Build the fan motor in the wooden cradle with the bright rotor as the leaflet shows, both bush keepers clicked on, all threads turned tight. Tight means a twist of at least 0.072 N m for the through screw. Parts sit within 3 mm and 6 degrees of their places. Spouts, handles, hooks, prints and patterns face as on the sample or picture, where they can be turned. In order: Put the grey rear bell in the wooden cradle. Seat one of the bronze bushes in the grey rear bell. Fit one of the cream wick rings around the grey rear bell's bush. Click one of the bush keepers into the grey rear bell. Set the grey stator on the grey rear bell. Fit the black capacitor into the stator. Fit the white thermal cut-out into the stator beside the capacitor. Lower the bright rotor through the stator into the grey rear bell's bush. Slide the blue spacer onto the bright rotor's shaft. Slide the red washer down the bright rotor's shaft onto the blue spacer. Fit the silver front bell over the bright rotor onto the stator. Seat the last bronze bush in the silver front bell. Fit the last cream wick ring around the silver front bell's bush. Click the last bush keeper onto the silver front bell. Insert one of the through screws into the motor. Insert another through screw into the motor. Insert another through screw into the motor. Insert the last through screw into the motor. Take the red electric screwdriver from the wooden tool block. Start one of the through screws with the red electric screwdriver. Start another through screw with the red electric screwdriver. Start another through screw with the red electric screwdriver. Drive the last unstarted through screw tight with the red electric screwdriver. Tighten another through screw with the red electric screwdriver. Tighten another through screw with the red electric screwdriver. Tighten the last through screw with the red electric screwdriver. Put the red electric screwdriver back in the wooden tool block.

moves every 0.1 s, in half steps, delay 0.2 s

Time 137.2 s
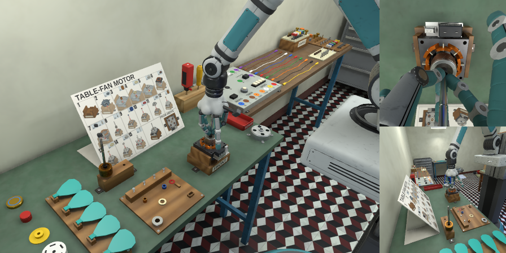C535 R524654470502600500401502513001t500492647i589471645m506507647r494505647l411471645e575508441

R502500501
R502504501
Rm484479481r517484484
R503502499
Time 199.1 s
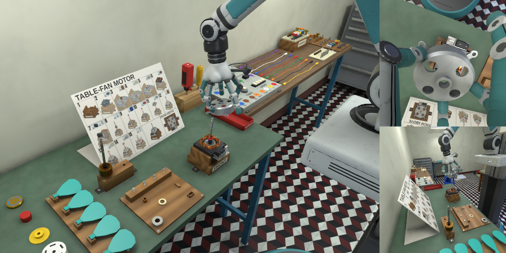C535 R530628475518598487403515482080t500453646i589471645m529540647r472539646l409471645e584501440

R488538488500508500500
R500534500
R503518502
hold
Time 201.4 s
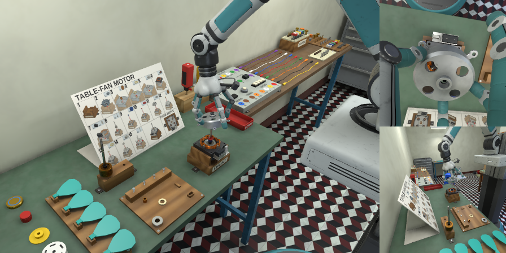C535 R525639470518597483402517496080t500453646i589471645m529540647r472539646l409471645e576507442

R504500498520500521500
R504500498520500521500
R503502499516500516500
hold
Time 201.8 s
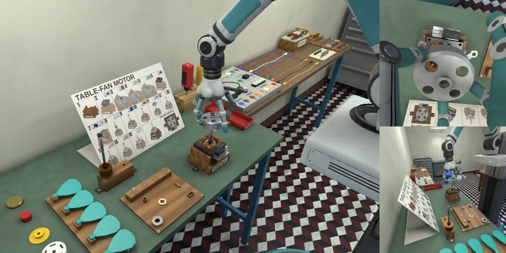C535 R525640470507599493400507497080t500453646i589471645m529540647r472539646l409471645e580503439

hold
R502498501502500501500
hold
hold
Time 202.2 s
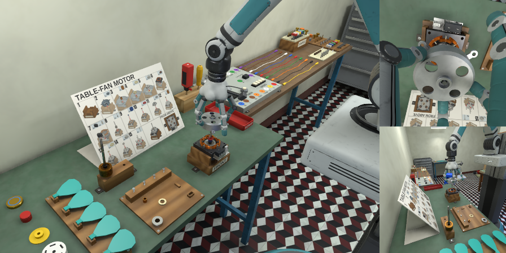C535 R524640470500600500400500497080t500453646i589471645m529540647r472539646l409471645e583501437

R504520500
R504544500
R502562501
R502566501
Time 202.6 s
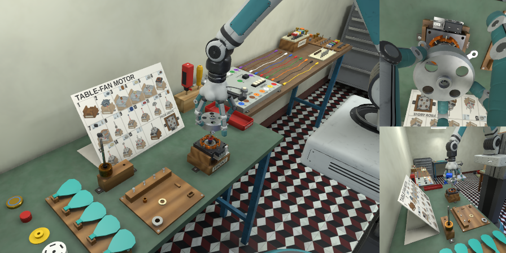C535 R525642470500600500400500497080t500453646i589471645m529540647r472539646l409471645e582501437

R505562499
R505550499
R503536499
R502522501
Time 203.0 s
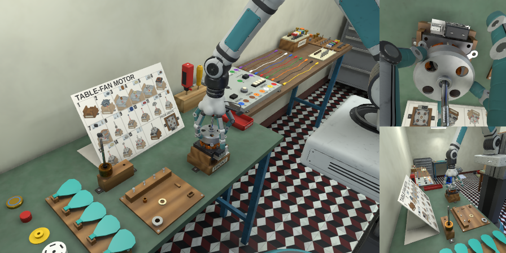C535 R525656470500600500400500497080t500453646i589471645m529540647r472539646l409471645e574509442

R503508499
R503500499
hold
hold
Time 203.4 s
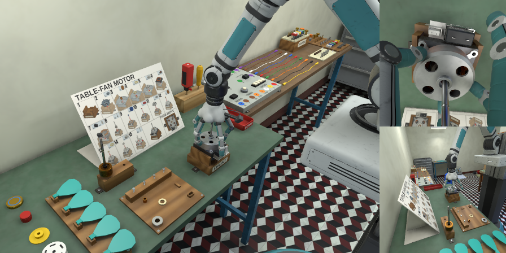C535 R525661470500600500400500497080t500453646i589471645m529540647r472539646l409471645e571512443

Rt500511498m494491498r506492498
Rt500501500m500500501r500500501
Rt500499500m500501500r500501500
Rm500501500r499501500
Rt500500499m500500499
Rt500499500m501501500r499501500
Rt500497500m502503500r498503500
Rt500496500m502503500
Rt500497500i504499498m501501500l496499498
Ri513496492r499501500l488496492
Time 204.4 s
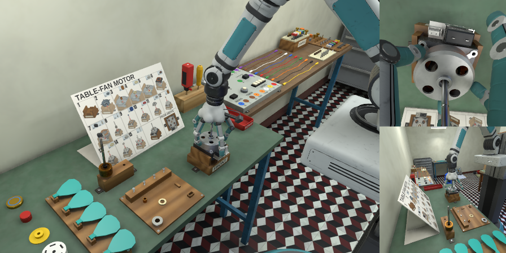C535 R525661470500600500400500497087t500450646i589471645m531543647r470541647l409471645e571512443

Ri515495491m500499500l487496492
Ri515495490l487496491
Ri513496490l489496491
Ri509497493l491497493
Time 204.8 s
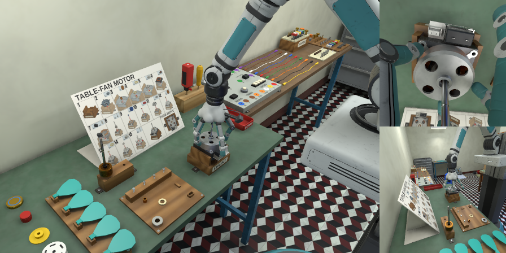C535 R525661470500600500400500497091t500447646i598468640m532544647r469543647l400468640e571512443

Ri506498495
R502486501t500503500i503499497m498497500r502497500l496499497
R502460501t500507500i501500499m496494500r504494500l499499499
R503430499t500510500m494492500r506492500
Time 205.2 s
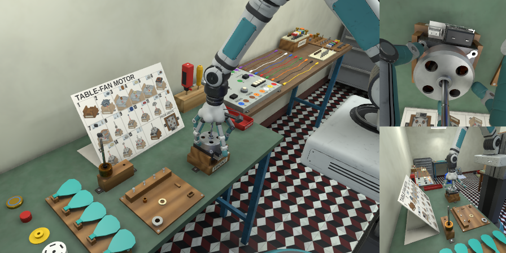C535 R525661470500600500400500497091t500447646i612463630m532544647r469543647l388464630e571512443

R502404497t500511500m493491500r507490500
R487408483498492499500t500511500m493490500r507490500
R463434461498478499500t500512500m493490500r507490500
R442474442500468500500t500512500m493490500r507490500
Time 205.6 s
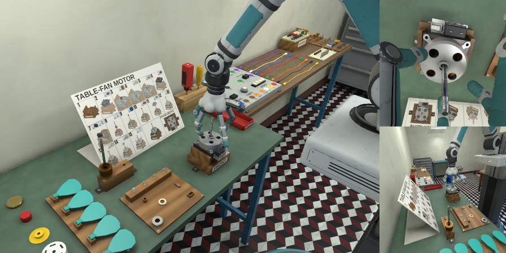C535 R524648470499600500400500497073t500456647i610464632m527537647r474536647l387463629e579504439

R433514432500462500500t500512500m493490500r507490500
R431540428500460500500t500511500m493490500r507490500
R431548428500460500500t500511500m493490500r507490500
R433548429499462502500t500503499m498497499r502497499
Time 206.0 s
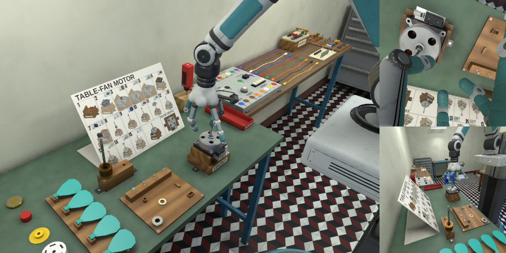C535 R513641459500600500403500476045t500470647i610464631m519526647r482525647l387463629e577503432

R433548429499462502500t500509496i500501500m494492496r505493496l502501502
R433548429499462502500t500502500i502499498m498497499r502498499l500501500
R433548429499462502500t500503499i502499498m498497499r502497499
R433548429499460502500t500506497i501499499m496495497r504494497l502501501
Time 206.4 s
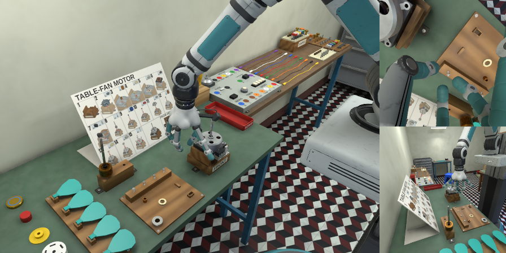C535 R498652444500600500414501449026t500479646i610464632m513518646r488517646l388463629e563513427

R433546429499460502500t500499501i503499497m500501501r499501501l499499499
R433546429499462502500t500499500m500500501r500500501
R433544432499464502500t500504498i500501500m497496498r502497498l503501502
R444540441499468502500t500498501i502500498m501501501r499501501l500500499
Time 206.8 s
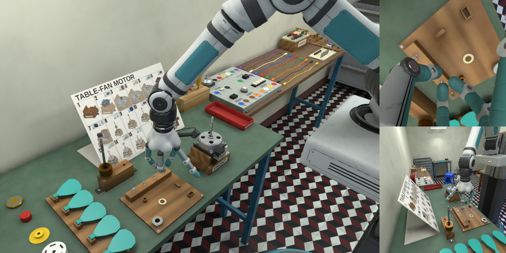C535 R482663428501600500433501426014t500485643i610464632m509513644r491512644l389464631e552526420

R457530455499476502500t500501500i502500498m499498499r501499499l501500500
R474516473499486502500t500505497i500499500m497496497r503496497l503501502
R491504488501494503500t500512493i497501503m493491494r507491494l503501503
Rt500509495i494501504m495493496r505493496l505502504
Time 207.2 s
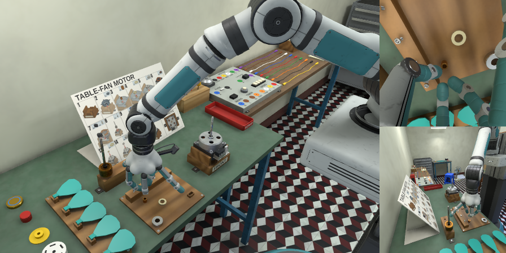C535 R470672415501600500452500412016t500484645i609465633m510513645r491513645l389464630e544540414

R504498500500500500500t500504498i494502505m497496498l506502504
R503498502t500488507i506498494m504508505r495508505l496499497
Rt500488507i509497492l493498495
Rt500488506m504508504r496509504l509503506
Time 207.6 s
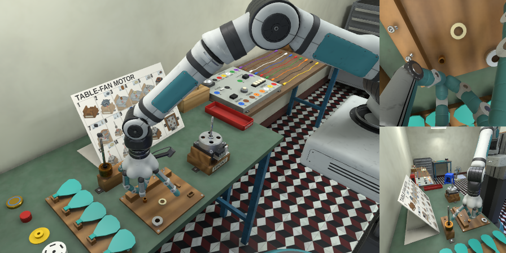C535 R468673414500600500455500411001t500493639i604466637m507506642r494506641l394466634e544541413

Rm503505502r497505502l510503507
Ri504499496l510503507
Rl510503506
Rl509503506
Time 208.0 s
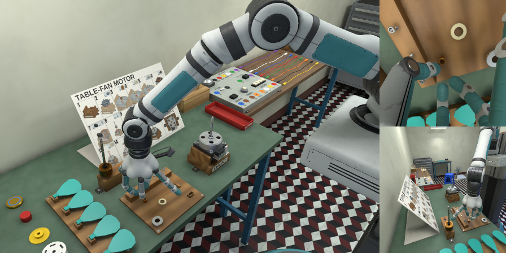C535 R468673414500600500454500411021t500480646i609464632m511515646r489515646l398467637e544541413

Rl509503505
Rl506502503
hold
hold
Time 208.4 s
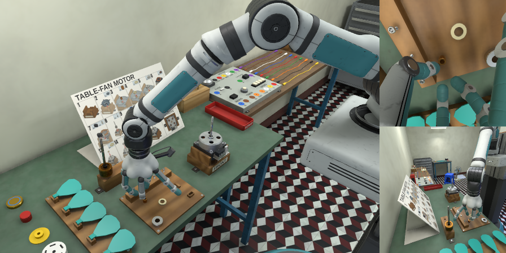C535 R468673414500600500454500411024t500480647i609465633m512516647r488516646l407470643e544541413

hold
R507514504
R512532507
R510540506
R505536503
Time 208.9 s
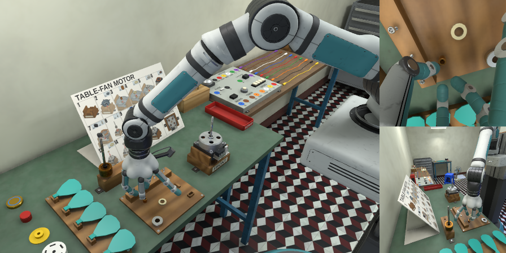C535 R469674414500600500454500411024t500480647i609465633m512516647r488516646l410471644e543542413

R504528500
R503518499
R503508499
hold
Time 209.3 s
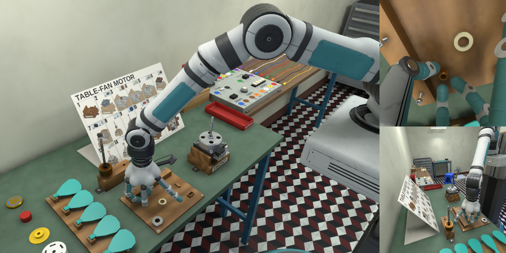C535 R470682415500600500454500411024t500480647i609465633m512516647r488516646l410471644e542547413

hold
Rt500502500m499498500r501499500l477492485
Rt500505500m497496500r503497500
hold
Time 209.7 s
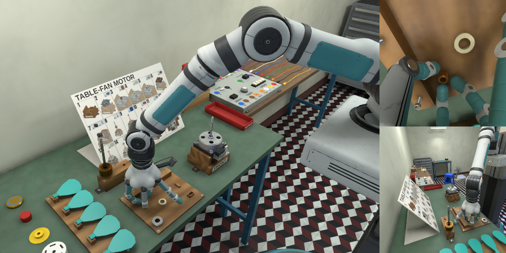C535 R470684415500600500454500411024t500480647i609465633m512516647r488516646l410471644e541548413

Rt500505500m497495500r503496500
Rt500505500m497495500r503496500
Rt500505500m497495500r503496500l499500499
Rt500502500r503496500
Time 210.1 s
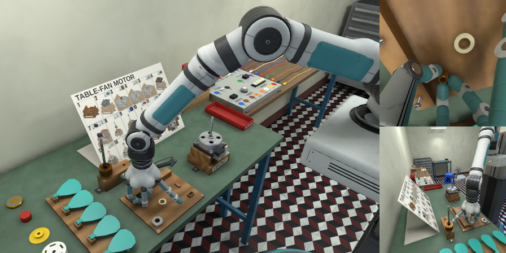C535 R470684415500600500454500411014t500485647i609465633m509512647r491513647l388463630e541548413

Rt500502499m498498498r501499499
Rt500506496i503499497m496495496r503496497l500501500
Rt500510494i499500500m494493494r504494495l502501502
Rt500512493i496501503m493491494r506492494l505502505
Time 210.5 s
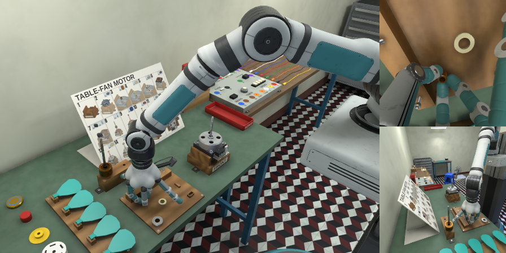C535 R470684415500600500454500411010t500486647i609465633m508510648r492511647l389464631e541548413

Ri495502504l507502505
Ri496501503l507502505
Ri498501501l506502505
Rl506502504
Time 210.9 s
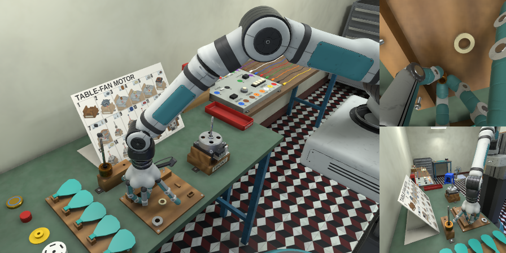C535 R470684415500600500454500411008t500488646i602467639m507510647r492510646l395466636e541548413

R503494502i501500499l507502504
R511478509l504501503
R519462516500502500500i503499498m494491494l505501503
R527456525499514497500
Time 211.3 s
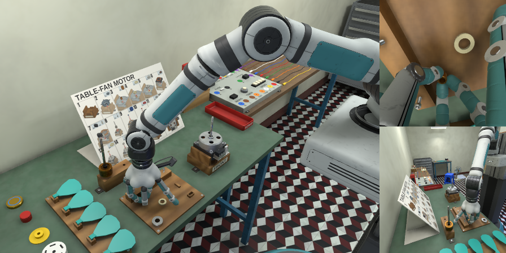C535 R470683415500600500454500411008t500488646i596469642m507510647r492510646l403469641e541548413

R535458535499526495500r507493495l501500500
R541454545498532492500l500500499
R546450551499534490500l501500500
R553448555499536490500l503501501
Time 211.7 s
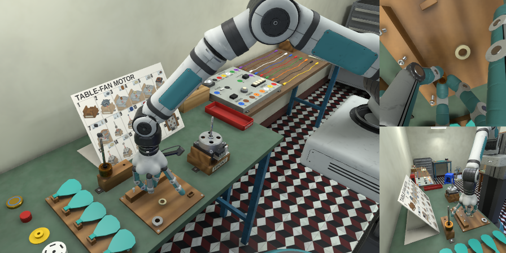C535 R476674421503600499443501418008t500488646i597469642m507510647r492510646l406469643e545539416

R556448554499534490500l505502502
R555448556497534489500
R554448558497534489500
R554448558500536488500
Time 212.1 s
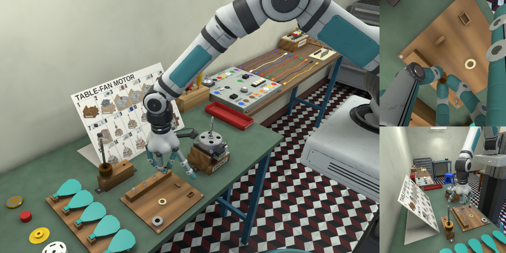C535 R487664433509600496424505435008t500488646i597468642m507509647r492510646l409470644e551529423

R555446556500534488500
R555446556499534490500
R555448556499534490500
R555448556499534490500
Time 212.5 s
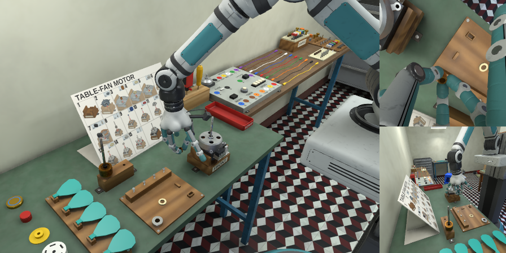C535 R498653445515598492411510456008t500488646i597468642m507509647r492510646l411471645e558520430

R555448556499534490500
R553448555499534490500
R553448555499534490500
R553448555499534490500
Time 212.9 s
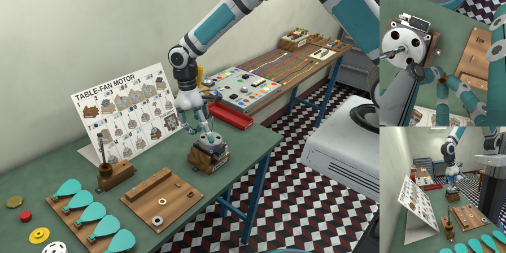C535 R510642457519597486403516481008t500488646i597468642m507509647r492510646l411471645e566513436

R551452551499532490500
R541462541498524492500
R529474529499516495500
R517486515500508496500
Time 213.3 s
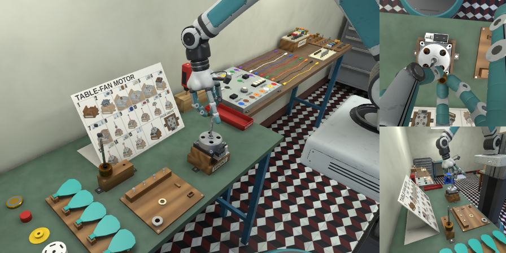C535 R520631469522596480403523504008t500488646i597468642m507509647r492510646l411471645e575508441

hold
R503498499500500500500
hold
R503500499
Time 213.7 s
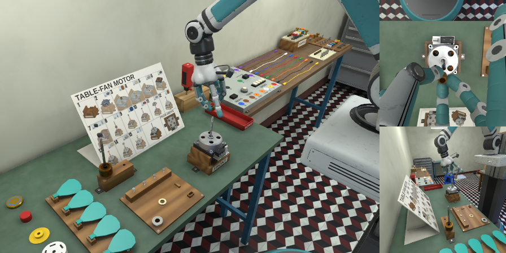C535 R523629471523595479404525510008t500488646i597468642m507509647r492510646l411471645e577507442

R501512498
R502526497
R502526497
R501518498
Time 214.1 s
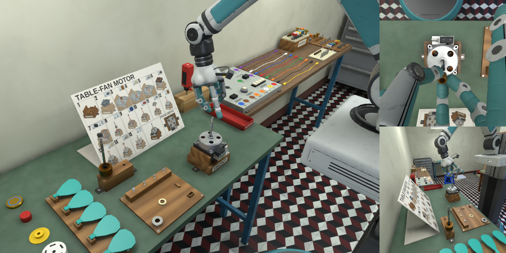C535 R523631471523595479404525509008t500488646i598468642m507509647r492510646l411471645e577507442

R504508498
R507504497
R507500497
R507500497502500501500
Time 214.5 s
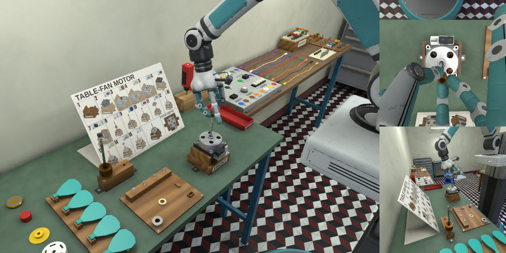C535 R523635470523595479404525509008t500488646i598468642m507509647r492510646l411471645e575509443

R507500497508500507500
R508500495514500515500
R509498496519500523500
R509498496521500524500
